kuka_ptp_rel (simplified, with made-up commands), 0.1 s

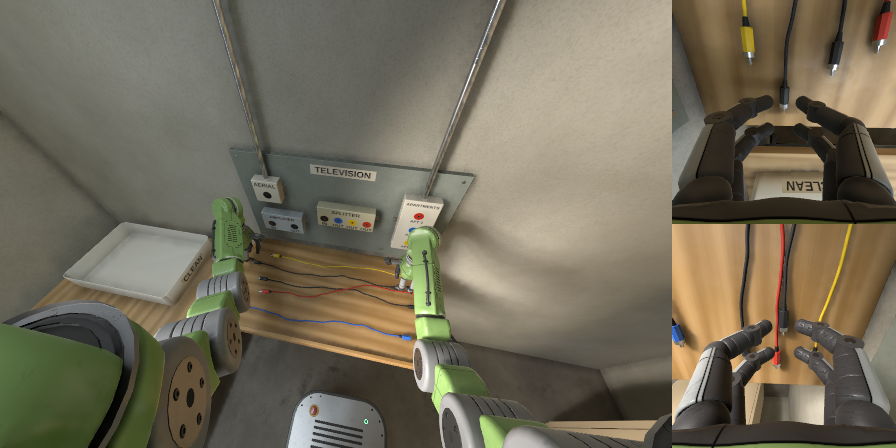R joints -3 15 13 77 50 -132 49, 540 -168 62, 0 3 -100, 100 5 0, 24, tips 18 -20 147, 18 20 147, -18 20 147, -18 -20 147. L joints 27 35 7 53 141 118 112, 565 435 63, -1 -2 -100, -100 3 1, 24, tips 18 20 146, 18 -20 147, -18 -20 146, -18 20 146. Torso joints 829. Base. Head 9 48. Camera 112 14 824, 66 11 -75, 16 -99 0

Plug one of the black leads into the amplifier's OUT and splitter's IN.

R: PTP_REL {A1 -0.17, A2 -0.01, A3 0.03, A4 -0.01, A5 0.00, A6 0.00, A7 0.17}
R: GRIP(24.3)
L: PTP_REL {A1 -0.10, A2 -0.28, A3 0.08, A4 0.25, A5 -0.03, A6 0.06, A7 0.06}
